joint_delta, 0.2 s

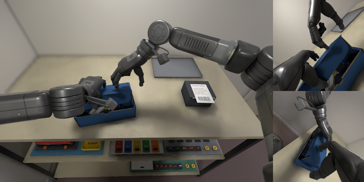R joints 97 38 -86 90 113 -65 -39, 500 -81 151, 0 0 -100, 6 100 0, 81, tips 15 -1 124, 24 95 125, 6 94 125, -10 40 66, -21 39 60. L joints 94 35 -97 121 31 -72 77, 501 43 111, 30 0 -96, -90 35 -28, 84, tips 16 3 124, 23 -96 125, 6 -94 125, -10 -41 61, -22 -40 55. Torso joints 238. Base. Head -13 42. Camera 121 -19 526, 66 -16 -73, -22 -98 2

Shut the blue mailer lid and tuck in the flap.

R489510496521490513506499t501500500i500500500m500500500r499500500l500500500 L485497490525428475527504t500500500i500496500m500496500r500500501l500500500 B500500500
